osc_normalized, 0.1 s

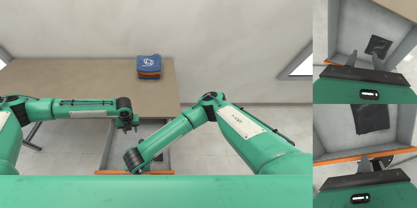R 265 84 806, 5 1 -100, 1 -100 -1, 0. L 448 147 860, -8 0 -100, 18 -98 -1, 48. Base. Head 0 52. Camera 131 2 1519, 61 0 -79, 0 -100 0

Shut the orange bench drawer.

[-0.037, 0.005, 0.001, 0.000, 0.013, 0.000, 1.00, -0.006, 0.081, 0.042, 0.003, -0.002, 0.042, 0.07, 0.000, 0.000, 0.000, 0.000, 0.000]
